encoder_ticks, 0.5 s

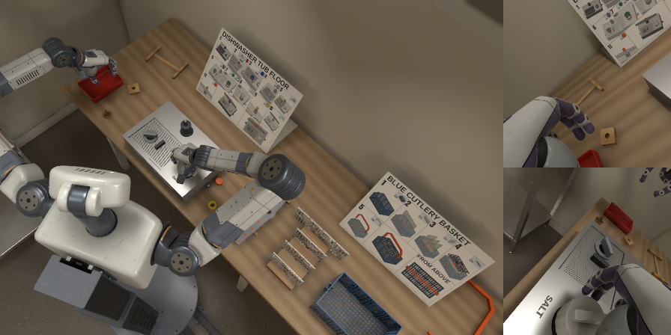R joints 131 32 -142 132 79 -14 31, 394 -59 120, -1 -1 -100, 37 93 -1, 68, tips 15 5 124, 24 88 125, 6 88 125, -10 40 66, -21 39 59. L joints 122 67 -118 99 101 -53 2, 577 329 219, 0 0 -100, -88 47 0, 46, tips 15 -16 124, 24 -78 125, 6 -77 125, -10 -40 66, -21 -39 59. Torso joints 699. Base. Camera -139 -394 1478, 41 7 -91, 34 -94 8
3542,2415,429,3544,2944,1885,2406,68,15,5,124,24,88,125,6,88,125,-10,40,66,-21,39,59,3433,2808,708,3173,3201,1445,2066,46,15,-16,124,24,-78,125,6,-77,125,-10,-40,66,-21,-39,59,699,0,0,2048

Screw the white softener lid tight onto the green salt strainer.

3428,2493,559,3481,3302,1767,1863,68,15,5,124,24,88,125,6,88,125,-10,40,66,-21,40,59,3432,2811,708,3173,3202,1445,2063,46,15,-16,124,24,-77,125,6,-78,125,-10,-40,66,-21,-39,59,698,0,0,2048
